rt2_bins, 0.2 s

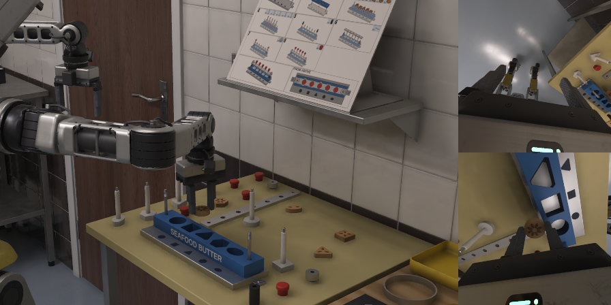R 298 -473 81, 1 -1 -100, -82 57 -1, 40. L 401 -48 248, 0 0 -100, 0 -100 0, 110. Base. Camera -1106 -1205 757, 86 40 -32, 43 -90 0

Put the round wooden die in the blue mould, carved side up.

0 114 151 128 128 128 126 255 128 128 128 128 128 128 0 128 128 128
